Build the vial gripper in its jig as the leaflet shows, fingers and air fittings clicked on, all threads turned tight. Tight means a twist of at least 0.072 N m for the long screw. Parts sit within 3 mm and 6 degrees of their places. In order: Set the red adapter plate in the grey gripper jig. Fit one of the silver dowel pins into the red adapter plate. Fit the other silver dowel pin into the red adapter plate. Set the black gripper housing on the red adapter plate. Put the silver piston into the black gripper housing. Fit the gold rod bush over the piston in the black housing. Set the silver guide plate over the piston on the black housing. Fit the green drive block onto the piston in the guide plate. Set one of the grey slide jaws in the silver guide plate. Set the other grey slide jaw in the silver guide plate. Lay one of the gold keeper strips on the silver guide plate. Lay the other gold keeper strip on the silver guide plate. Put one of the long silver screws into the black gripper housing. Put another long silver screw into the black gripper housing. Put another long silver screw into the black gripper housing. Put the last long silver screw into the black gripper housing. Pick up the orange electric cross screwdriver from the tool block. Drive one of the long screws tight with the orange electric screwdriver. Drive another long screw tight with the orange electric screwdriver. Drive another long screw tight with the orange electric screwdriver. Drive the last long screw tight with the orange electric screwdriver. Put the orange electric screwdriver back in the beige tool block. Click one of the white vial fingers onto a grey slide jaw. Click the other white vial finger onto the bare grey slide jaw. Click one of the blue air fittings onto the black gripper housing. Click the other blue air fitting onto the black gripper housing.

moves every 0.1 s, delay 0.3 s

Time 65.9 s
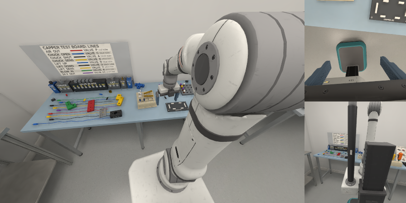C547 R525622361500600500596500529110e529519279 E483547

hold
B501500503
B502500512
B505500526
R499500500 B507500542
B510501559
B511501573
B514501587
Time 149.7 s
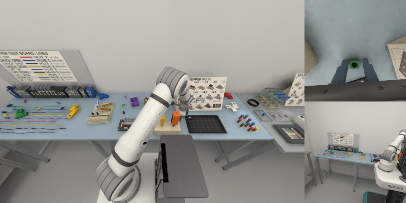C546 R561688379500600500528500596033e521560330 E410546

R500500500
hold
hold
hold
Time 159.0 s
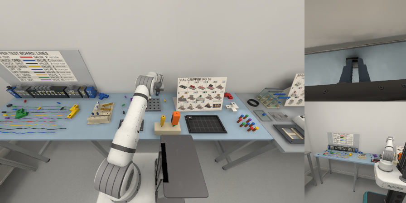C546 R516684458502596528600500496011e494586360 E410546

R500484500
R500466499
R499448498
R498445493
R495459481
R492479468
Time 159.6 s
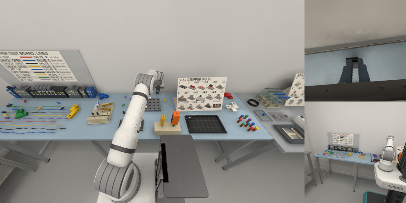C546 R516675457502596528600500496011e494582359 E410546

R493494473
hold
hold
hold
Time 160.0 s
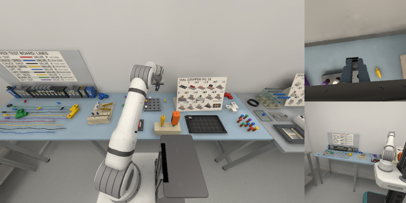C546 R514661449502596528600500496011e492567352 E410546

hold
B502500500
B509500500
B519500500
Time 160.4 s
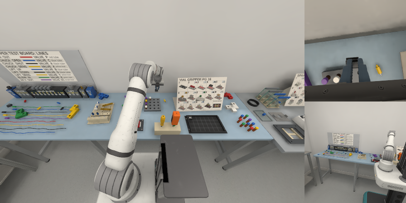C546 R514661448502596528600500496011e491564350 E410546

B530500500
B539500501
B547500501
B553500501
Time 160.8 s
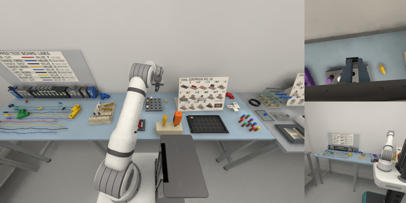C546 R514661448501596528600500496011e491565350 E410546

B558500501
B561500501
B562500502
B560500502
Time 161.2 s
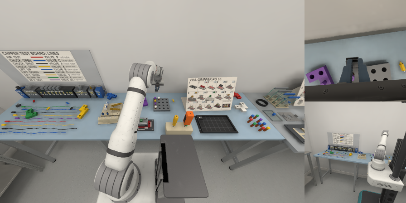C546 R514661448501596528600500496011e494565350 E410546

B556500502
B551500502
B544501503
B535501503
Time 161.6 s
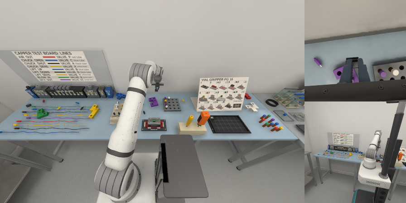C546 R514661448502596528600500496011e494565350 E410546

B525501502
B514501501
hold
hold
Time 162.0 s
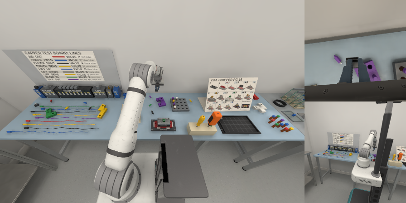C546 R514661448502596528600499496011e492565350 E410546

hold
hold
R505487479 B500500500
R511477457500499500500
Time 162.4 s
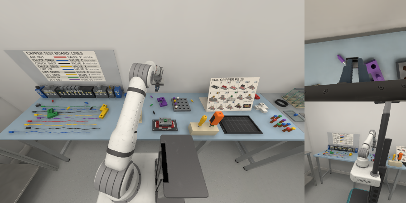C546 R514661448501596528600500496011e491564350 E410546

R515477439
R516490435
R517499434499499501500
R517500433
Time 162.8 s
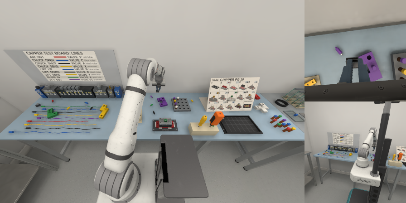C546 R517656437501596529600500496011e492557344 E410546

R516499432
R516500433499499500500
R517500434
R517500434
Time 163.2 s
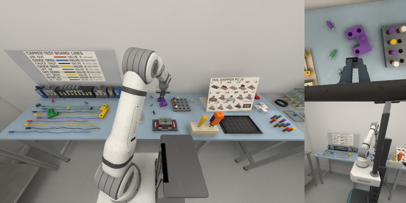C546 R524655410501596529600500497011e494542328 E410546

R516502434500499500500
R516506436
R513516448
R509524465
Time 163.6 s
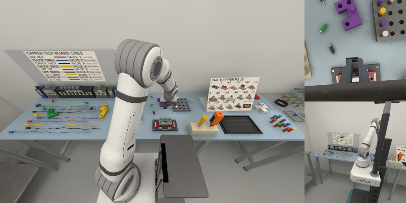C546 R532655380500596529600500499011e496532309 E410546

R505520483
R502509494
hold
hold
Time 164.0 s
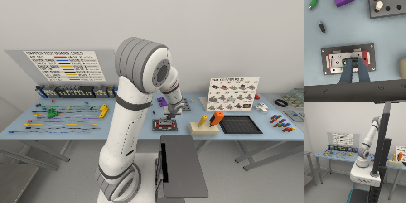C546 R536662364500596528600500499011e499531304 E410546

hold
hold
hold
R501505501
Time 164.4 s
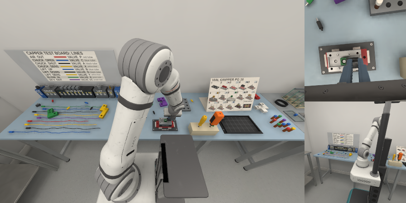C546 R536663364501596528600500499011e500531305 E410546

R502510501
R502511501
R501507501
R500504500
R500503500
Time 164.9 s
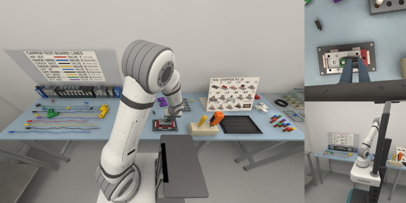C546 R537665364500596528600500499011e501532306 E410546

R500504500
R499505500
R499504500
hold
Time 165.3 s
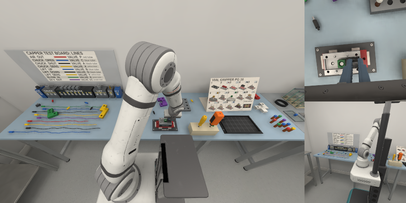C546 R537667364500596528600500499011e503533308 E410546

hold
hold
R500500500500499500511
hold
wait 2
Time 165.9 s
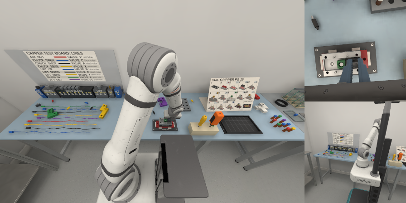C546 R537669364501596528600500499011e503534309 E410546

hold
hold
R500495500
R500486500
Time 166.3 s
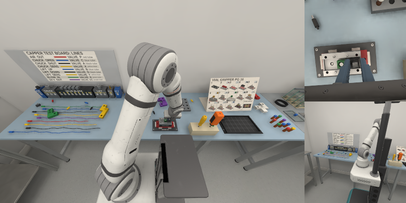C546 R537669364500596528600500500022e503534309 E410546

R500474500
R500464499
R500468499
R500482500
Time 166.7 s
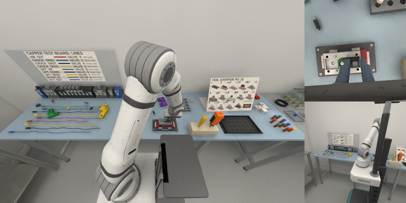C546 R537665364500596528600500500022e502533307 E410546

hold
hold
hold
hold
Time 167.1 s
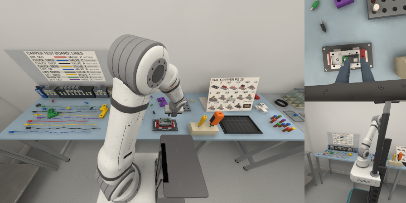C546 R537655364500596528600500500022e496529301 E410546

B503500500
B509500500
B516500500
B522500500
B528500500
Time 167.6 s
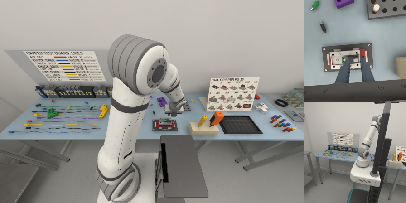C546 R536655364500596528600500500022e495529301 E410546

B534500500
B540500500
B546500500
B551500501
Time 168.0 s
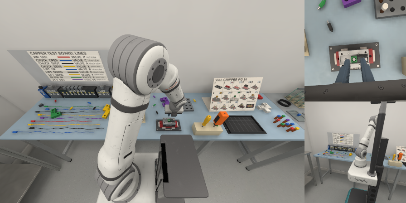C546 R537655364500596528600500500022e494529301 E410546

B555500501
B559500501
B563500501
B565500501
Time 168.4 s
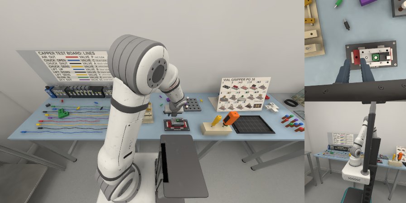C546 R537655364500596528600500500022e496529301 E410546

B567500501
B568500501
B568500501
B568500502
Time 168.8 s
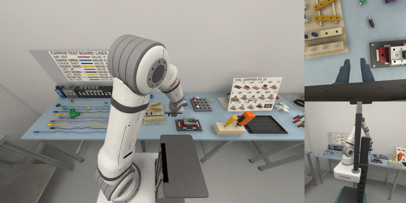C546 R537655364500596528600500500022e497529301 E410546

B568500502
B566501502
B564501502
B561500501
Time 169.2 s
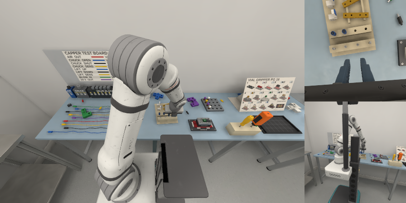C546 R537655364500596528600500500022e497529301 E410546

B557500500
B553500500
B549500500
B544500500
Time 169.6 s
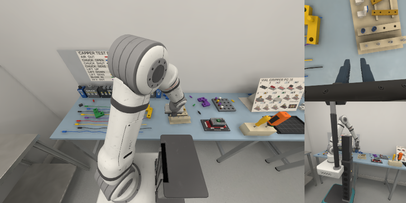C546 R537655364500596528600500500022e497529301 E410546

B538500500
B532500500
B525500500
B519500500
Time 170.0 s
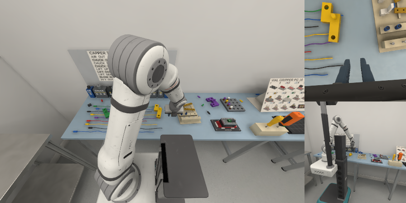C546 R537655364500596528600500500022e497529301 E410546

B513500500
hold
hold
hold
